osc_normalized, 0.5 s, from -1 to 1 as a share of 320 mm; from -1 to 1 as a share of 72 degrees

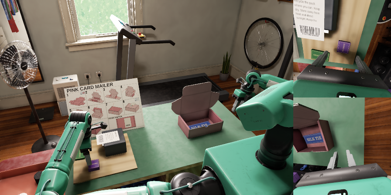R 545 -301 125, -1 26 -97, 2 -97 -26, 28. L 489 535 95, 1 0 -100, -100 4 -1, 92. Base. Camera -248 456 844, 81 -23 -54, -28 -96 -2

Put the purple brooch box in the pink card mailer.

[0.000, 0.000, 0.000, 0.000, 0.000, 0.000, 0.49, -0.014, -0.032, -0.178, 0.000, 0.002, -0.010, -0.29, 0.000, 0.000, 0.000]
